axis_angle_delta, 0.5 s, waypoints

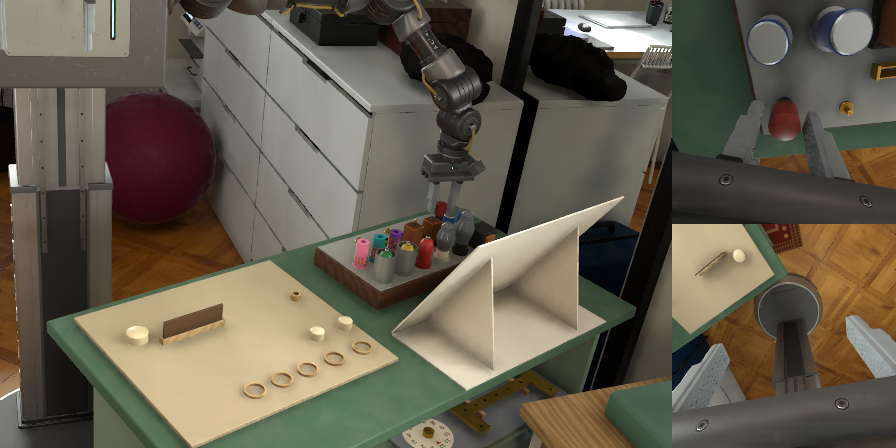R 383 -53 509, 0 0 -100, 0 -100 0, 110. L 176 795 80, 0 0 -100, 0 -100 0, 38. Base. Camera 1734 -133 925, -82 36 -46, 34 93 12

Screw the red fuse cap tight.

right position: 0.0 0.0 0.0
left position: 0.0 0.0 0.0; rotation: 0.01 0.00 1.00 62.4
base: 0.0 0.0 0.0
